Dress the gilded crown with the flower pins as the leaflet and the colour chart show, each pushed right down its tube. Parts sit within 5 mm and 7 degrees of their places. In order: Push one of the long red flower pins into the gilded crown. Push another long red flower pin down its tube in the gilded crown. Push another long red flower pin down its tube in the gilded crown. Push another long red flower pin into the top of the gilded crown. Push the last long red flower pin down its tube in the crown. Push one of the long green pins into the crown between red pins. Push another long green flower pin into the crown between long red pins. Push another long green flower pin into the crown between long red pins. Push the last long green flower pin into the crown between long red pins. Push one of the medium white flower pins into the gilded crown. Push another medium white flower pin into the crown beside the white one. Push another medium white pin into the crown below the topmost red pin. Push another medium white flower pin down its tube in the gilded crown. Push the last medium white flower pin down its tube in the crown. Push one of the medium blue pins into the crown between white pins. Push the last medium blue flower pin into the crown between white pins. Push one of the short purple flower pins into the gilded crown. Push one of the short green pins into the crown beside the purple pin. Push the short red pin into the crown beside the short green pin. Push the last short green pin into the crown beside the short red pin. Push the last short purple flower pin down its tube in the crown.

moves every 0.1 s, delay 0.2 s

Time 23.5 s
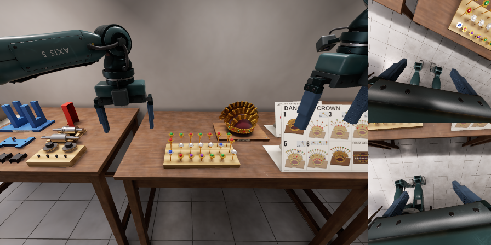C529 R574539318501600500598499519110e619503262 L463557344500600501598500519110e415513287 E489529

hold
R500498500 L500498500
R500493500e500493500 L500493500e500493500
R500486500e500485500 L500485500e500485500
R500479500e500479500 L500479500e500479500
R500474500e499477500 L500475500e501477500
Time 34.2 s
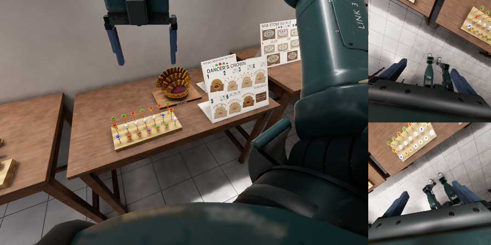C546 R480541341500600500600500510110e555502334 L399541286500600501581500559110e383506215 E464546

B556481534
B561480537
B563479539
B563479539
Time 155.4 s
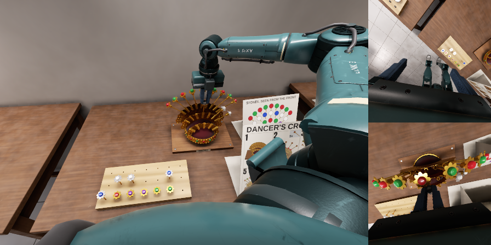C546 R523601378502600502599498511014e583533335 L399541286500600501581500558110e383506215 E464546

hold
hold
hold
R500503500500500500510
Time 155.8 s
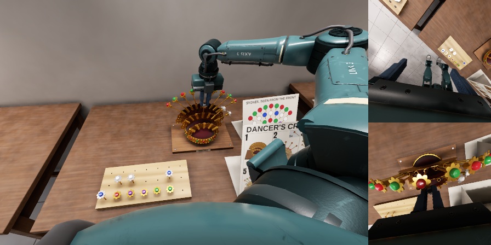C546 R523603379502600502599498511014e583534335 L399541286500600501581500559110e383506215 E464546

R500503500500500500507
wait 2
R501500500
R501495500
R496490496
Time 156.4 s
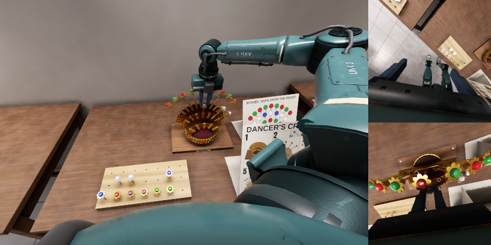C546 R523603379502600502599498512020e583534335 L399541286500600501581500559110e383506215 E464546

R487487489e497492501
R477493480
R467501471
R462507465499500500500
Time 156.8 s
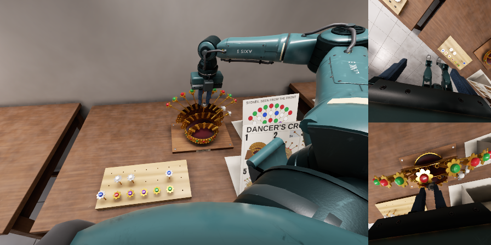C546 R521600376502600502599498511021e582532335 L399541286500600501581500559110e383506215 E464546

R460510464
R460511465e472498511
R461513465499500500500e469497511
R461515466
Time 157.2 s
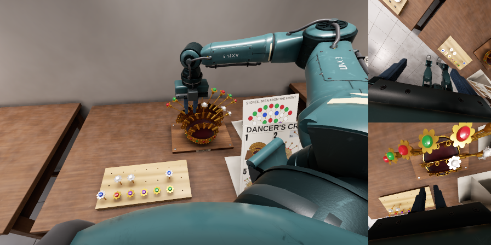C546 R505602363502600502599498511021e575532339 L399541286500600501581500559110e383506215 E464546

R461518466499499501500
R462521466499499501500
R463522468
R463523468499499501500
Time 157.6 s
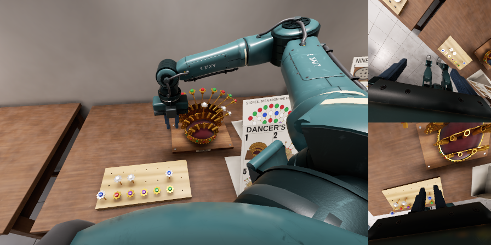C546 R488609348501600502599498512021e560532343 L399541286500600501581500558110e383506215 E464546

R463522468e457510501
R463522468
R463522468
R464521469
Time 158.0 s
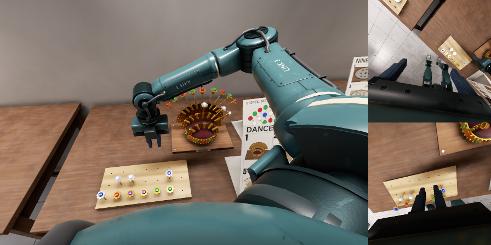C546 R472618334501600501599499513021e542537345 L399541286500600501581500559110e383506215 E464546

R467519471
R473516476
R480512483
R488508491
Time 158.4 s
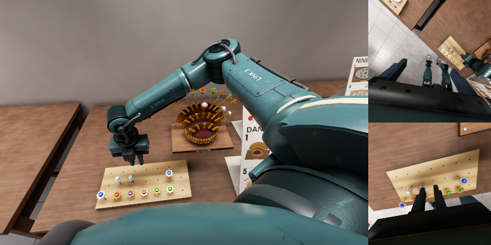C546 R457627321500600501599500513021e523543342 L399541286500600501581500559110e383506215 E464546

R495505495499500500500
R498502498
hold
hold
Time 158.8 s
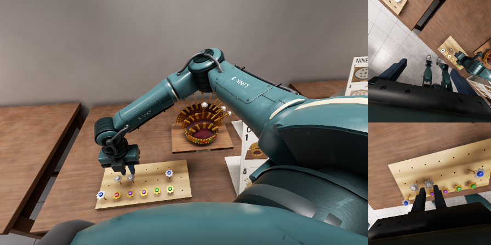C546 R451631316500600500599500513021e516546339 L399541286500600501581500558110e383506215 E464546

hold
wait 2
R501510501
R501519501
R500521500
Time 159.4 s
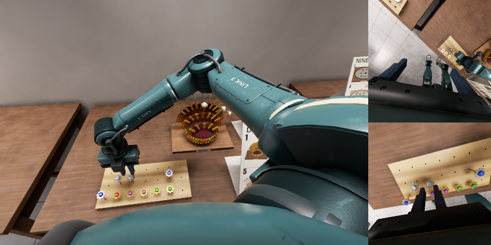C546 R451632316500600500599500513021e516547339 L399541286500600501581500558110e383506215 E464546

R500515500
R500511500
R500507500
hold
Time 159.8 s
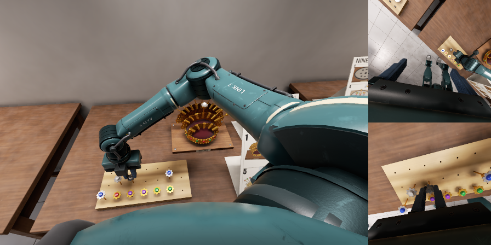C546 R451639316500600500599500513021e515551338 L399541286500600501581500559110e383506215 E464546

R501502500
R501502500500500500500
hold
R501502500500500500479
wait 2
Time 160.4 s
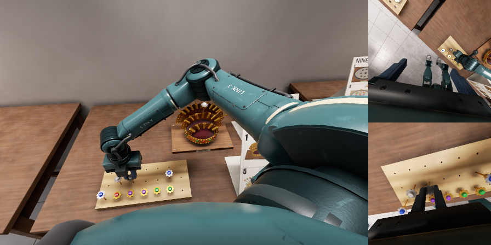C546 R451640316500600500599500513021e515552338 L399541286500600501581500559110e383506215 E464546

hold
R501501499
R501497499
R501490500
R501479500
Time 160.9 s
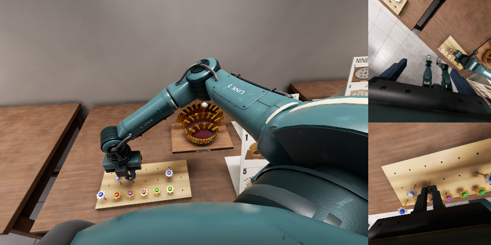C546 R451640316499600500599501513014e515552338 L399541286500600501581500559110e383506215 E464546

R502471503500500499500e503479504
R510469515500500497500
R519469528501500495500
R525472535501500493500
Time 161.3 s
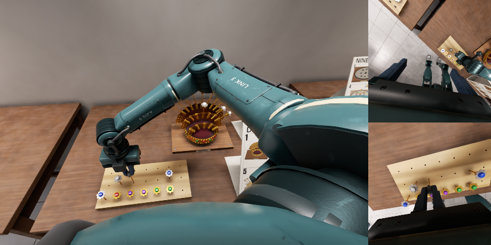C546 R452631317500600500599500513014e516547339 L399541286500600501581500558110e383506215 E464546

R527474538501500491500
R527476539501500489500
R527478538502500486500
R527481536502501483500
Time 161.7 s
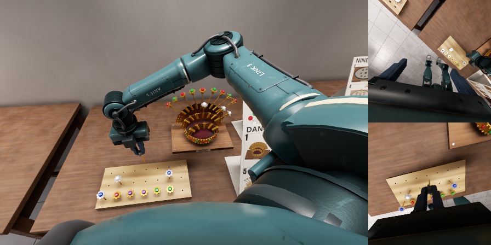C546 R463619333511599502598489513014e525538343 L399541286500600501581500558110e383506215 E464546

R526483535502501482500
R528484538502500483500
R530486539502500485500
R532486541502500487500
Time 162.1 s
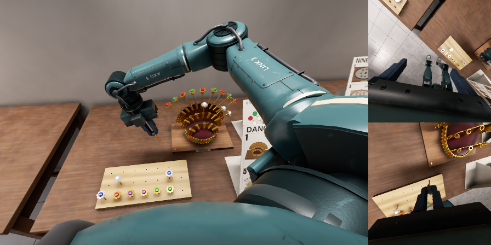C546 R474610348535594504593465511014e526533343 L399541286500600501581500559110e383506215 E464546

R531487541502500489500e504493500
R529488538502500492500
R526490534502500494500
R521494526501500496500
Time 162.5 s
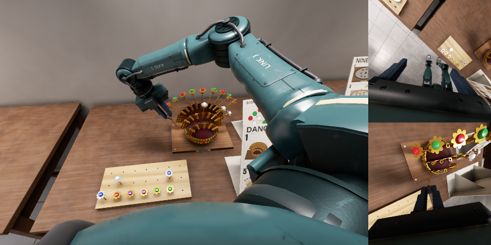C546 R487604365551586505585449510014e527531343 L399541286500600501581500558110e383506215 E464546

R515497518
R509499509500500499500
R504500504501500499500
R501501501
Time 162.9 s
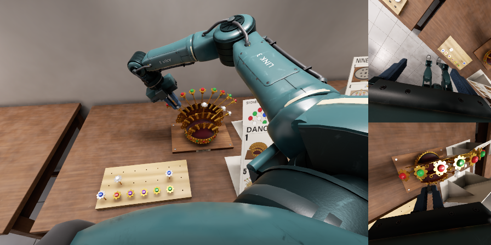C546 R496602375555583506583445509014e530531343 L399541286500600501581500559110e383506215 E464546

hold
hold
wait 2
R502501502499500499500
R503502503499500497500
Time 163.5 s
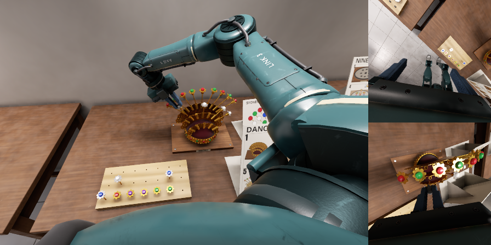C546 R496602375556583506582444509014e530531343 L399541286500600501581500559110e383506215 E464546

R504504502
R504506501500500499500
R505510501500500498500
R506512501500500496500
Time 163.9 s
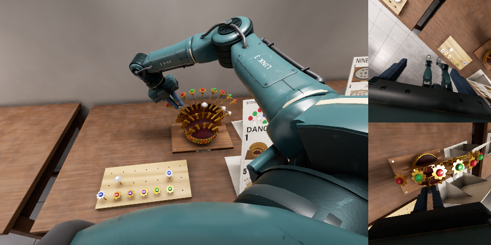C546 R497603376558581506581442509014e529532343 L399541286500600501581500559110e383506215 E464546

R506513501501500496500
R506512501501500496500
R505509500
R503504500
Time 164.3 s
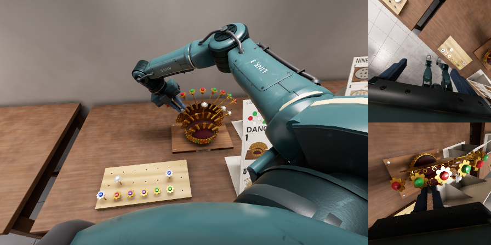C546 R500608377562578506578438509014e528535343 L399541286500600501581500559110e383506215 E464546

R502502500
hold
hold
R502502501500501500510
R502502501500500500507
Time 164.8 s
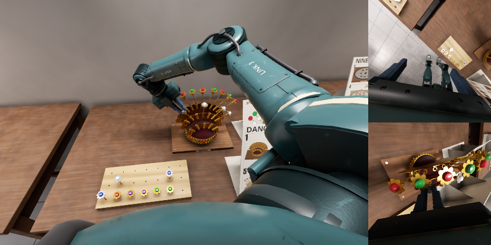C546 R501610377563577506577437509014e528536343 L399541286500600501581500558110e383506215 E464546

R502502500
hold
R500500500
R497496500
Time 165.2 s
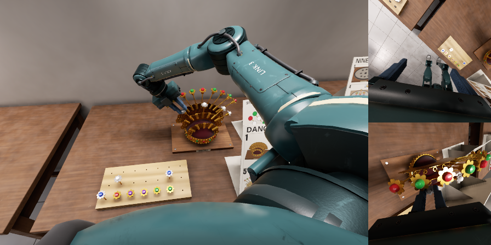C546 R501610377563577507577437509020e528536343 L399541286500600501581500559110e383506215 E464546

R489492496
R480490489500500501500
R472495479499500503500
R467502469499500505500
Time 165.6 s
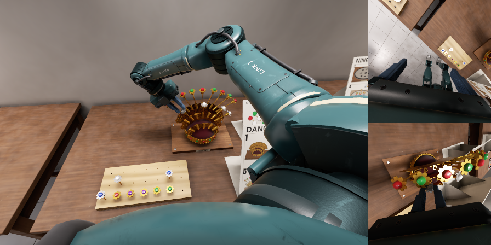C546 R497608376563578506577437509021e526536343 L399541286500600501581500559110e383506215 E464546

R463508463499500508500
R461511460499500510500e487501496
R462512461498500513500e490500497
R463513461498500516500
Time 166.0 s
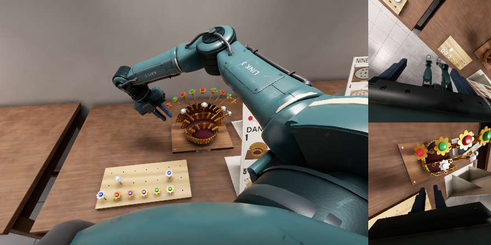C546 R483609362555583506583444510021e521535341 L399541286500600501581500558110e383506215 E464546

R465513463498500518500
R467513466498500518500
R468515465497500518500
R466517463497499518500
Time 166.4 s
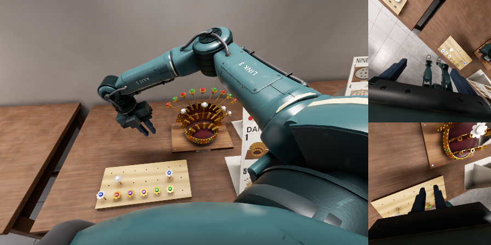C546 R468614346535594504593465511021e519536341 L399541286500600501581500559110e383506215 E464546

R465518462498499516500
R465520460499500513500
R466519462499500510500
R470517466499500508500
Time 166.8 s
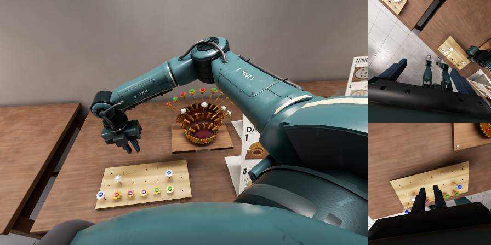C546 R453622330511599501598489513021e517540340 L399541286500600501581500558110e383506215 E464546

R476515473499500505500
R483513481499500503500
R489509488500500502500
R495505495
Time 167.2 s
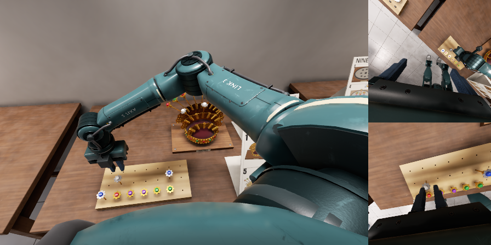C546 R441629317502600500599498514021e509546336 L399541286500600501581500559110e383506215 E464546

R499502499500500501500
R500501500
hold
hold
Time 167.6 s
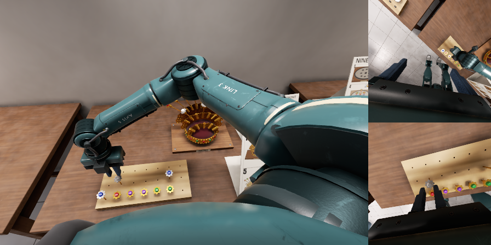C546 R439631315500600500599500513021e506548334 L399541286500600501581500558110e383506215 E464546

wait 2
R500509500
R500518499
R500520499
R500515500
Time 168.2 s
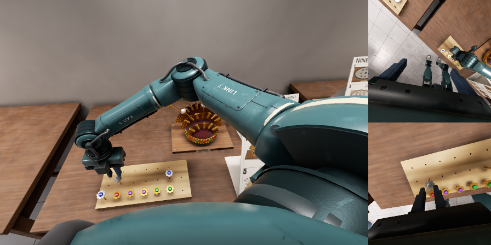C546 R439634315500600500599500513021e506549334 L399541286500600501581500559110e383506215 E464546

R500510500
R500507500
R500504500
hold
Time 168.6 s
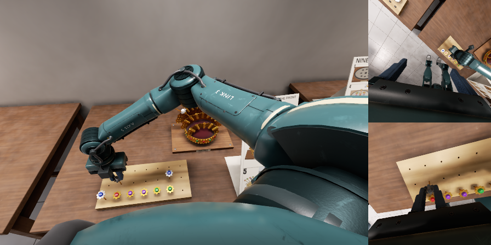C546 R439640315500600500599500514021e505553333 L399541286500600501581500559110e383506215 E464546

hold
hold
R501502500500500499479
hold
hold
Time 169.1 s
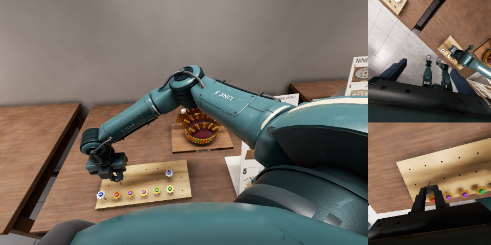C546 R439640315500600500599500514021e505554333 L399541286500600501581500559110e383506215 E464546

hold
R501499500
R501494500
R501484501e501487503
R500474501
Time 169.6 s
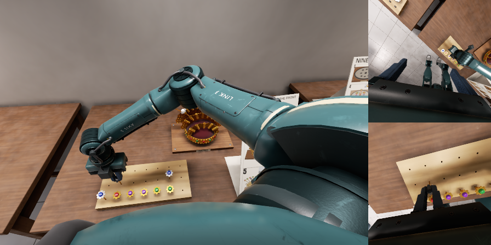C546 R439640315500600500599500514014e505553333 L399541286500600501581500559110e383506215 E464546

R506470508500500498500
R516472523500500495500
R523476535501500492500
R527479539501500489500
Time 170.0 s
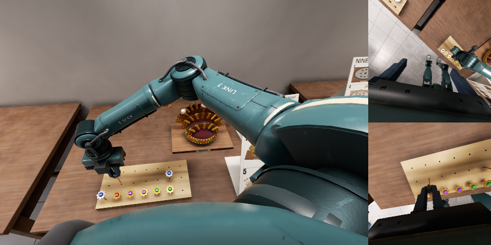C546 R440631316501600501599499513014e506547335 L399541286500600501581500559110e383506215 E464546

R528482539502500485500
R526485537502500483500
R523488532502500482500
R521490528503500482500
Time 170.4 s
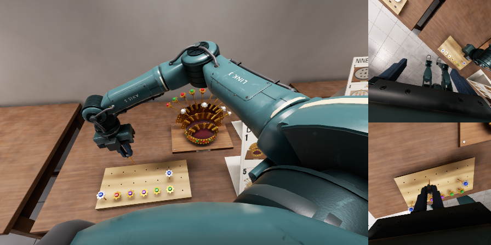C546 R451622332517599502598483513014e512541338 L399541286500600501581500559110e383506215 E464546

R520493526503500482500
R519494525503500483500
R520495526502500483500
R522495529502500482500
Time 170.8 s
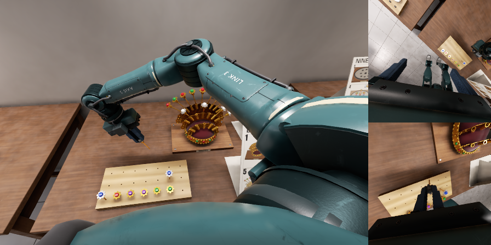C546 R460617344542591505590458511014e508540336 L399541286500600501581500559110e383506215 E464546

R526494533503500482500
R530493537503500484500
R531493538502500486500
R530494537502499489500
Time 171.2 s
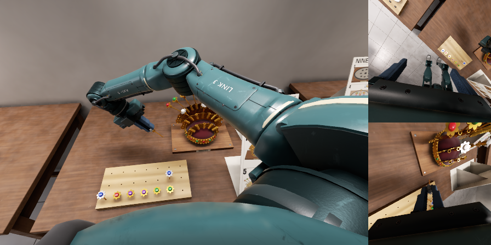C546 R470614356564577507576436509014e502544332 L399541286500600501581500559110e383506215 E464546

R524496530501499492500
R518498522501500495500
R512500513
R506501506
